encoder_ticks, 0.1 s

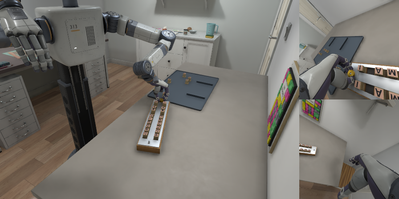R joints 98 74 -63 120 -97 93 -137, 469 -328 1261, 0 0 -100, 100 0 0, 96, tips 15 -12 123, 21 106 124, 4 106 125, -13 107 122, -28 104 102. L joints 70 38 -96 111 48 -110 146, 475 215 912, 0 0 -100, -32 -95 0, 17, tips 15 -32 124, 24 -64 125, 6 -63 125, -10 -42 56, -22 -42 51. Torso joints 771. Base. Camera 1046 -487 1434, -59 63 -50, 73 69 1
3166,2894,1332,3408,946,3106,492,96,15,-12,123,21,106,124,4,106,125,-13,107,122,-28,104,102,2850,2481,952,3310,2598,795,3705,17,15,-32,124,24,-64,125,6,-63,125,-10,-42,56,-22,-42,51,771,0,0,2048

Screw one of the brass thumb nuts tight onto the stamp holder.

3166,2894,1332,3409,946,3106,492,96,15,-12,123,21,106,124,4,106,125,-13,107,122,-28,104,102,2864,2509,924,3354,2547,843,3619,2,18,-58,112,22,-49,120,5,-51,119,-11,-42,57,-21,-42,51,771,0,0,2048
